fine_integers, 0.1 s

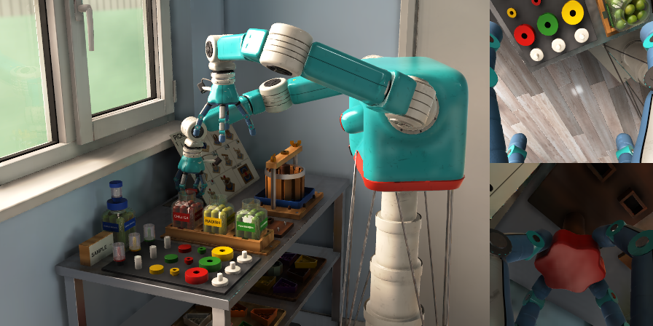R 626 -249 87, 10 -1 -99, 39 92 3, 44, tips 0 -29 122, 31 0 123, 0 28 122, -31 0 122. L 479 104 369, 0 0 -100, 0 -100 0, 126, tips 0 73 123, 73 0 123, 0 -73 123, -73 0 123. Base. Camera 346 1711 732, 5 -96 -27, -100 -5 -1
62624,-24901,8701,6023,29816,190,4390,0,-2909,12186,3129,0,12277,0,2821,12185,-3126,0,12234,47902,10425,36937,31414,2,-28,12610,0,7273,12312,7278,0,12309,0,-7278,12309,-7280,0,12308,0,0,0

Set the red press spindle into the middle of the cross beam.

62626,-24919,8829,6020,29795,190,2926,0,-542,10973,-527,0,10134,0,-431,10280,448,0,10216,47899,10428,36937,31414,2,-12,12610,0,7273,12311,7278,0,12309,0,-7278,12309,-7280,0,12308,-4,-2,-6
